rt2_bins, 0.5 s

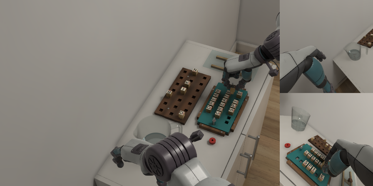R 594 -3 100, 7 4 -100, 92 38 8, 4, tips 21 40 153, 24 73 155, 9 55 79. L 537 570 308, 0 1 -100, -100 0 0, 119, tips 22 14 152, 30 -130 154, 6 -130 154. Camera 138 923 1242, 48 -45 -75, -76 -64 -9

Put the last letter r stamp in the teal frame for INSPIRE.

0 112 124 106 128 127 91 254 128 128 128 128 128 128 128 128 128 128 128 128 128 128 128 0 128 128 128 128 128 128 128 128 128
